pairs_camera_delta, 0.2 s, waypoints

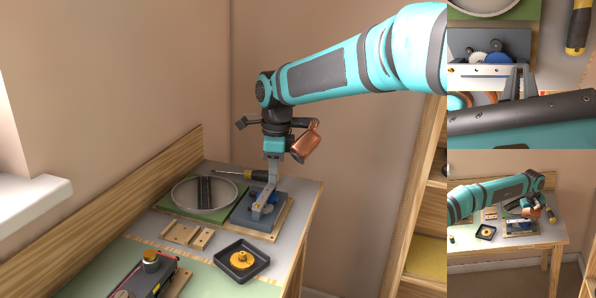R 123 71 854, 1 91 42, 18 -41 89, 8. Camera 494, -1 -91 -42

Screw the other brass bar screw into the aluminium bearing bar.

position x=+0 y=-1 z=+0 rotation rx=+0.3 ry=+30.9 rz=+14.1 grip=-8
